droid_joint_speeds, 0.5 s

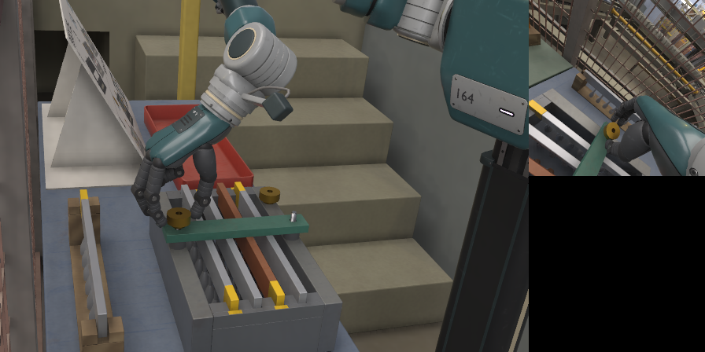R joints 106 37 -114 110 -122 71 -86, 572 -87 124, 0 1 -100, 98 -22 0, 33, tips 15 22 125, 24 71 126, 6 70 125, -10 43 56, -22 42 51. Torso joints 664. Base. Camera 968 573 549, -57 -70 -43, -80 59 10

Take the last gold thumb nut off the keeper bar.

[-0.06, -0.62, 0.00, -0.77, 0.87, 0.98, 1.63, 0.63, 0.000, 0.000, 0.000, 0.000, 0.000, 0.000, 0.000, 0.002, 0.000, 0.001, -0.003, 0.011, 0.001, -0.004, 0.010, 0.000, 0.000, 0.000, 0.000]
